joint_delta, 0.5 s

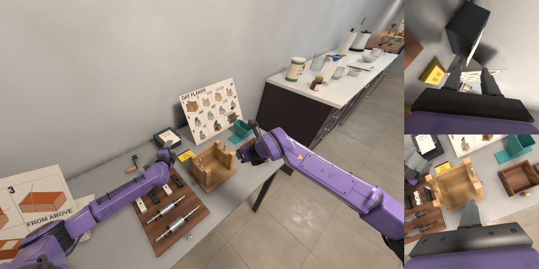R joints 74 35 108 104 40 82 3, 573 -29 203, 45 36 -82, 63 -77 0, 0. L joints 19 47 140 101 -41 50 172, 649 304 98, 97 14 -21, 17 24 96, 44. Torso joints 779. Base. Camera 132 19 683, 73 17 -66, 23 -97 0

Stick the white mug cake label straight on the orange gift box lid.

R500500500500500500500501 L547439498389504433514496 B500500500
